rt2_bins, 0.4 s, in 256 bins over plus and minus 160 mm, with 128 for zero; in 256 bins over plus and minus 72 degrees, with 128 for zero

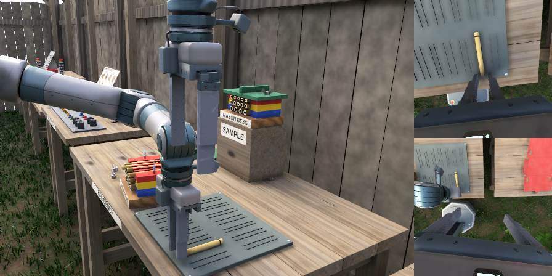R 482 -362 321, 0 0 -100, 0 -100 0, 128. L 512 -180 24, 0 0 -100, 18 -98 0, 28. Base. Camera 316 -871 495, 34 90 -28, 94 -35 2

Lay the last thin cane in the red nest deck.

0 128 128 128 128 128 128 0 129 128 126 128 128 128 200 128 128 128
